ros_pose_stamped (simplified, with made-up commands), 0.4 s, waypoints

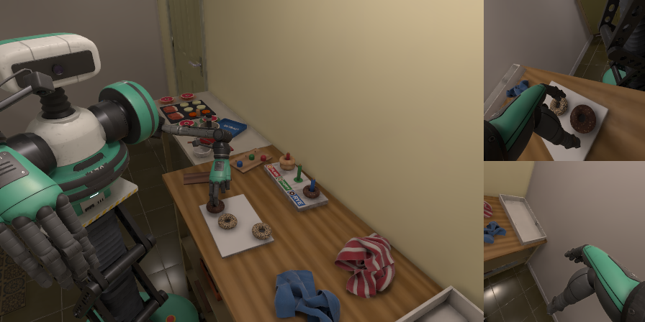R 447 -263 537, 0 0 -100, 100 0 0, 96, tips 15 -12 123, 21 106 124, 4 106 125, -13 107 122, -28 104 102. L 228 357 92, 1 2 -100, -43 90 1, 88, tips 15 4 125, 24 -98 126, 6 -98 125, -10 -40 66, -21 -39 60. Base. Camera 785 -367 841, -44 71 -55, 85 53 0
right_pose: {position: {x: 0.4469, y: -0.2626, z: 0.5373}, orientation: {x: 0.707, y: 0.707, z: 0.001, w: 0.001}}
right_gripper: {position: 0.0960}
right_thumb: {thumb_x: 0.0149, thumb_y: -0.0120, thumb_z: 0.1231}
right_index: {index_x: 0.0211, index_y: 0.1056, index_z: 0.1242}
right_middle: {middle_x: 0.0039, middle_y: 0.1063, middle_z: 0.1253}
right_ring: {ring_x: -0.0126, ring_y: 0.1067, ring_z: 0.1216}
right_little: {little_x: -0.0282, little_y: 0.1044, little_z: 0.1022}
left_pose: {position: {x: 0.2282, y: 0.3570, z: 0.0923}, orientation: {x: -0.219, y: 0.976, z: 0.006, w: 0.007}}
left_gripper: {position: 0.0878}
left_thumb: {thumb_x: 0.0152, thumb_y: 0.0044, thumb_z: 0.1246}
left_index: {index_x: 0.0237, index_y: -0.0984, index_z: 0.1258}
left_middle: {middle_x: 0.0061, middle_y: -0.0983, middle_z: 0.1255}
left_ring: {ring_x: -0.0097, ring_y: -0.0403, ring_z: 0.0658}
left_little: {little_x: -0.0214, little_y: -0.0392, little_z: 0.0596}
base: {forward: 0.0000, left: 0.0000, turn_left: 0.000}

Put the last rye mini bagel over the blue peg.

right_pose: {position: {x: 0.4476, y: -0.2623, z: 0.5372}, orientation: {x: 0.707, y: 0.707, z: 0.001, w: 0.001}}
left_pose: {position: {x: 0.2192, y: 0.3502, z: 0.0738}, orientation: {x: -0.194, y: 0.981, z: 0.006, w: 0.003}}
left_gripper: {position: 0.0881}
left_thumb: {thumb_x: 0.0153, thumb_y: 0.0046, thumb_z: 0.1251}
left_index: {index_x: 0.0236, index_y: -0.0983, index_z: 0.1258}
left_middle: {middle_x: 0.0060, middle_y: -0.0977, middle_z: 0.1255}
left_ring: {ring_x: -0.0097, ring_y: -0.0404, ring_z: 0.0658}
left_little: {little_x: -0.0209, little_y: -0.0390, little_z: 0.0589}
